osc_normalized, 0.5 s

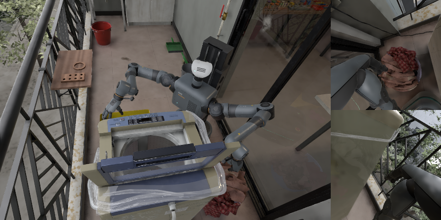R 569 -274 710, 9 10 -99, 99 -6 8, 96, tips 17 -13 122, 29 102 125, 6 107 124, -18 107 121. L 326 450 702, -28 -51 -81, -2 -84 54, 90, tips 17 8 123, 28 -97 126, 6 -101 125, -17 -101 121. Base. Camera 999 416 1770, -52 -36 -77, -65 76 9

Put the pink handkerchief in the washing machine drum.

[-0.008, -0.305, -0.670, -0.066, 0.111, -0.042, -1.00, 0.000, 0.000, 0.000, 0.000, 0.000, 0.000, 0.000, 0.000, 0.000, 0.000, 0.000, 0.000, 0.000, 0.000, 0.000, 0.000, 0.000, 0.000, -0.88, 0.000, 0.000, 0.000, 0.000, 0.000, 0.000, 0.000, 0.000, 0.000, 0.000, 0.000, 0.000, 0.000, 0.000, 0.000]
